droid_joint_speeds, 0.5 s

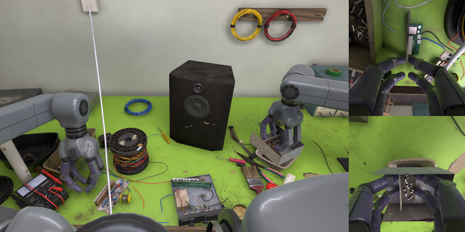R joints 82 48 -93 102 83 -83 -155, 653 -194 57, 0 -1 -100, -87 -49 0, 34, tips 22 -26 174, 22 27 175, -22 26 175, -22 -27 175. L joints 101 82 -119 91 -86 86 -81, 471 484 29, -26 -1 -97, 2 -100 0, 4, tips 22 11 176, 22 -12 176, -22 -13 176, -22 12 176. Torso joints 566. Camera 13 193 643, 81 0 -59, 1 -100 1

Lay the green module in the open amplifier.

[0.00, 0.00, 0.00, 0.00, 0.00, 0.00, 0.00, 0.68, 0.000, -0.025, 0.005, 0.000, 0.031, 0.006, 0.000, 0.030, 0.007, 0.000, -0.031, 0.007, 0.00, 0.00, 0.00, 0.00, 0.00, 0.00, 0.00, 1.00, 0.001, -0.025, -0.012, 0.000, 0.035, -0.017, 0.000, 0.037, -0.016, 0.000, -0.035, -0.016, 0.000]
